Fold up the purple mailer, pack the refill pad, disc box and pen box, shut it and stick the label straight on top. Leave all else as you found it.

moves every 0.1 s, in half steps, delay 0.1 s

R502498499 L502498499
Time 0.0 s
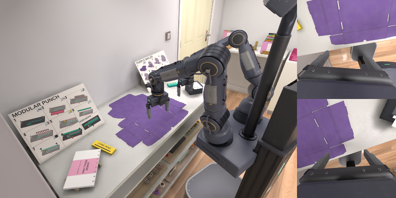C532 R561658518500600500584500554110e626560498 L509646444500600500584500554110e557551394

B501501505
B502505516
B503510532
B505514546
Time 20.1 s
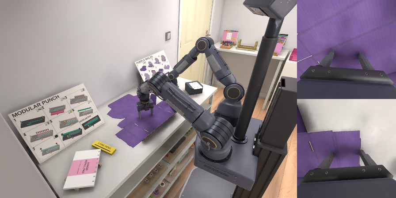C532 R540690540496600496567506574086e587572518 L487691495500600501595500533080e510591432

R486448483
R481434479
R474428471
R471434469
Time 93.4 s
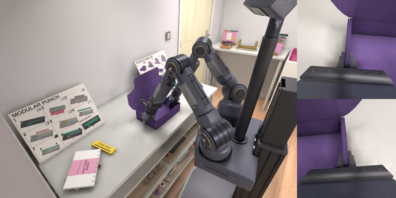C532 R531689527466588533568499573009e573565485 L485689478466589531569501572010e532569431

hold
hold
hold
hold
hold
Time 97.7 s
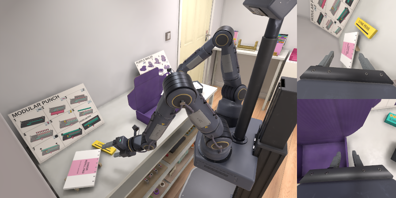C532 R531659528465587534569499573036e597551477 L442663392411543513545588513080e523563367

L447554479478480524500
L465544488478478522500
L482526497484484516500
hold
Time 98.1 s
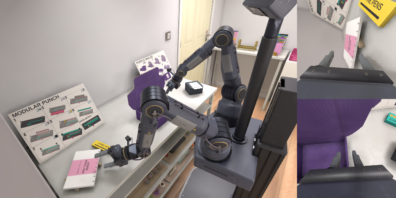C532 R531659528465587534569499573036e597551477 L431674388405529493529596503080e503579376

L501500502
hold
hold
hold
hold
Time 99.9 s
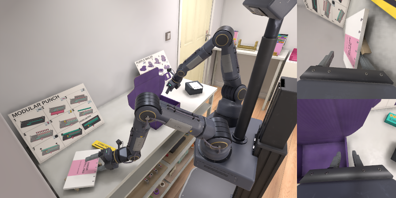C532 R531659528465587534569499573036e597551477 L419678387404527491527596502078e497588380

L506488500
L506486500500500500497
L504484501
L503486501500500500497
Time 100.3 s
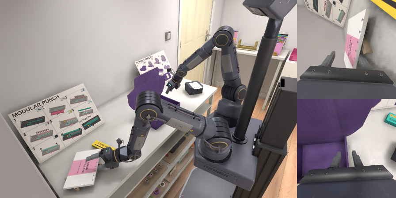C532 R531659528465587534569499573036e597551476 L419676387404528491527596502072e498586380

L503490501
L504484501500500500497e507492489
L504472499e513482489
L502456499500500500497
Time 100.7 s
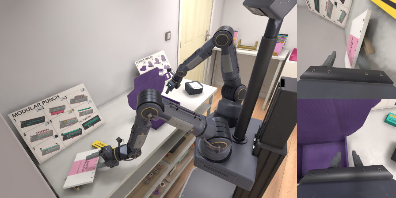C532 R531659528465587534569499573036e597551477 L420674387404528491528596502066e500584379

L503448501
L502464499501500502497
L502484499
L503498501500500500497
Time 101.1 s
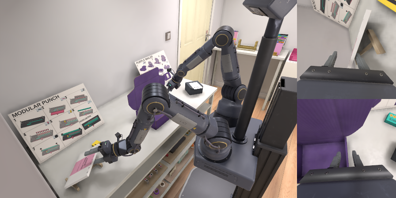C532 R531659528465587534569499573036e597551477 L420665387404528491528596502060e505577378

hold
L503496501500500500497
hold
L503496501500500500497
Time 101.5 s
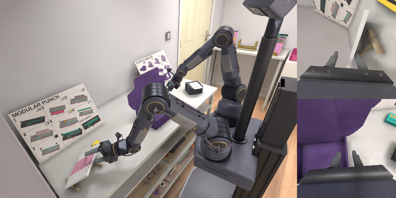C532 R531659528465587534569499573036e597551477 L420665387404528491528596502054e505577378

hold
L502498499501500502497
hold
L502498499500500500497
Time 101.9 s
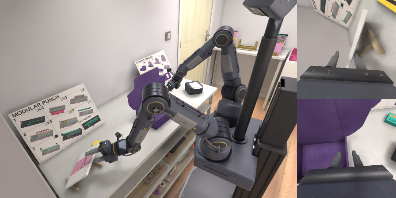C532 R531659528465587534569499573036e597551477 L420665387404528491527596502048e505577378

hold
L503496501500500500497
hold
L503498501500500500497
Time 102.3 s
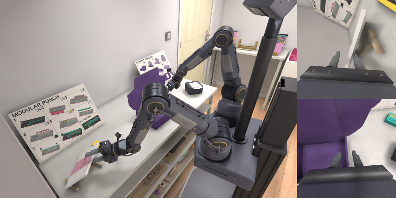C532 R531659528465587534569499573036e597551477 L419665387404528491528596502042e505577378

L506494500506498500538
L513486500520496498500
L520478502532492496500
L524470503536490495500
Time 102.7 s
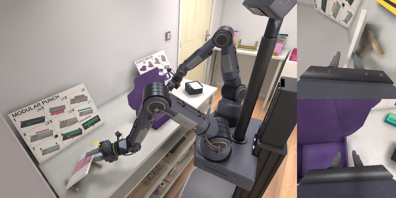C532 R531659528465587534569499573036e597551477 L420665387405529491528596506039e506576377

L528466501536490495500
L530464501536490495500
L530466501534488493500
L530468501534488493500
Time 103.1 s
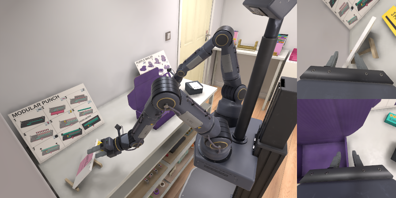C532 R531659528465587534569499573036e597551477 L426658387407536493531588537059e514569372

L532468500536488495500
L533470498534488495500
L532470496534488495500
L534472495534488495500
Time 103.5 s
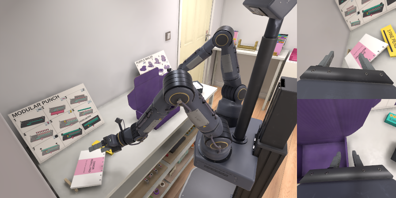C532 R531659528465587534569499573036e597551477 L432651387409542494530574561080e524562368

L534472493534486495500
L535472491534486495500
L537476490534486495500
L536476488535486497500
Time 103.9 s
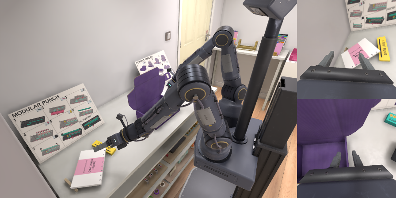C532 R531659528465587534569499573036e597551477 L439645386411546497525554581080e535557365

L536478488535486497500
L537480486533486498500
L537480486533484498500
L537482484533484498500
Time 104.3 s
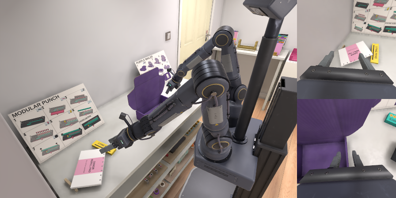C532 R531659528465587534569499573036e597551477 L447641383413549500517530594080e546553363

L538486481533484498500
L539488479535484497500
L536492482535484499500
L532504481534484500500
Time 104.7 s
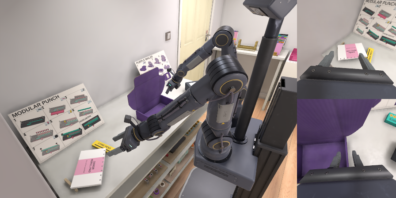C532 R531659528465587534569499573036e597551477 L455638379414550502505505600080e557551363

L522518484534484500500
L506530492534484500500
L494536500534484501500
L484536503534484501500
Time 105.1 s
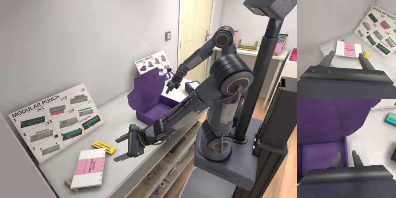C532 R531659528465587534569499573036e596551477 L459641376413550504493480598080e557551363

L481536506534482501500
L479534507534482501500
L479530507535484503500
L479530507533484504500
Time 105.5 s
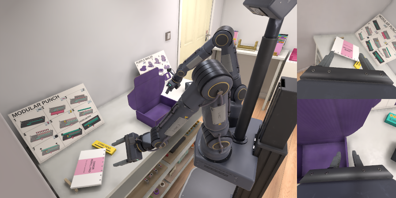C532 R531659528465587534569499573036e596551477 L454650377412548506481456588080e544554363

L478532509533484504500
L478532509535484503500
L477530507535486505500
L479530507533486506500
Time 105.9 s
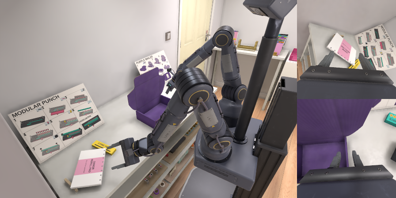C532 R531659528465587534569499573036e597551477 L449657379411544507473435571080e531560362

L480532509533486506500e449540485
L477532507533484506500e449544485
L478530505533486506500
L481530506533488506500
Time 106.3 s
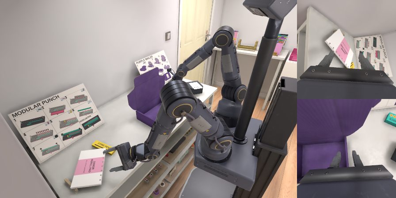C532 R531659528465587534569499573036e597552477 L444664381408539507469418548080e520568360

L481532506533488506500
L482530504533486506500
L486524502533486506500
L490518503534488508500
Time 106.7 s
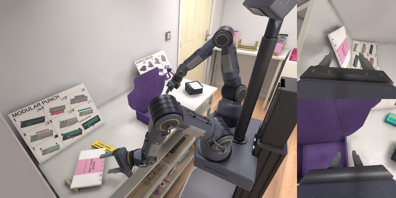C532 R531659528465587534569499573036e597551477 L439671382406533507470407523080e511578357

L496510499527492506500
L500504500516496503500
hold
hold
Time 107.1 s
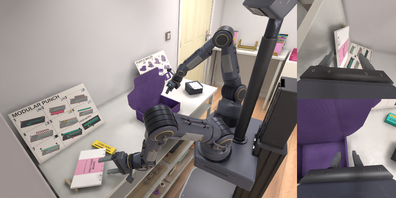C532 R531659528465587534569499573036e597551477 L437675382404528507472404502080e507585354

hold
hold
hold
L502496499
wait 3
L517474526500490500500
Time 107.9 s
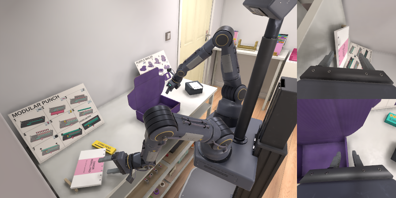C532 R531659528465587534569499573036e597551477 L437674382404528507472404502080e507585354

L527458550500480500500
L514488542498476501500
L492530515498478501500
L488532502500486500500
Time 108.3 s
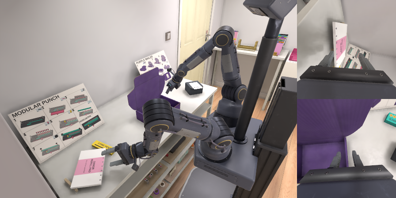C532 R532659528465587534569499573036e597551477 L439672389404528493472404499080e506583360

hold
hold
hold
L476506497
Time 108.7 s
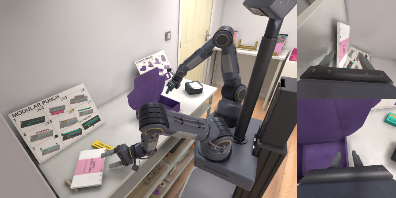C532 R531659528465587534569499573036e597551476 L438674389404528490472404497080e502587362

L452512495
L451512493
L463508495
L476506497
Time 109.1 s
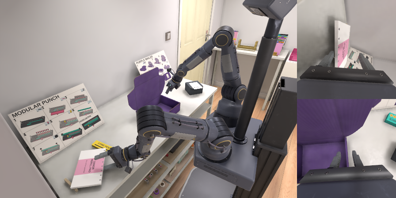C532 R531659528465587534569499573036e597551477 L430677388404528490472404497080e500590363

L487502500500500500497
L498498501
L503494501
L504490501
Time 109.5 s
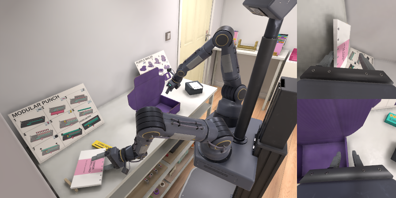C532 R531659528465587534569499573036e597551477 L426678388405528490472404497080e499591363

L504486501500500500497
L504484501
L506486500500500500497
L506488500
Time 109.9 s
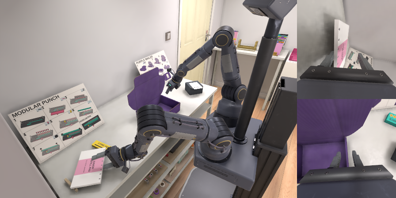C532 R531659528465587534569499573036e597551477 L427676387405528490472404497074e500589363

L504490501501500502497
L503482501
L503472501500500500497
L503456501
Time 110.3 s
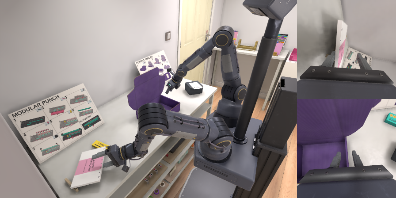C532 R531659528465587534569499573036e597551477 L427673387404528490473404497066e501588362

L503448501500500500497
L502462499
L502486499500500500497
hold
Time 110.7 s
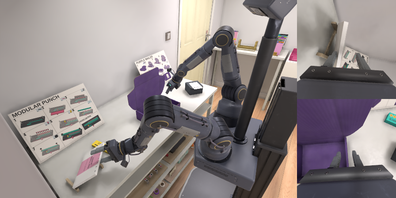C532 R531659528465587534569499573036e597551476 L427665388405528490472404497063e506581362

L502498499500500500497
hold
L502496499501500502497
hold
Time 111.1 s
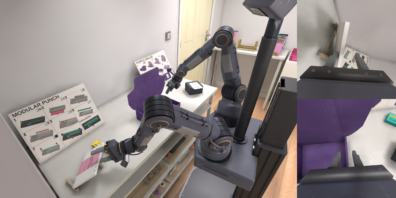C532 R531659528465587534569499573036e597551477 L427665388405528490472404497054e507580362

L503498501500500500497
hold
L503498501498500501497
hold
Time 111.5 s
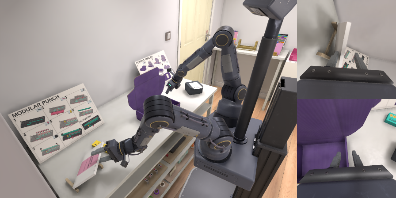C532 R531659528465587534569499573036e597551477 L427665388405528490472404497048e507580362

L504498499500500500497
hold
L503496501501500502497
hold
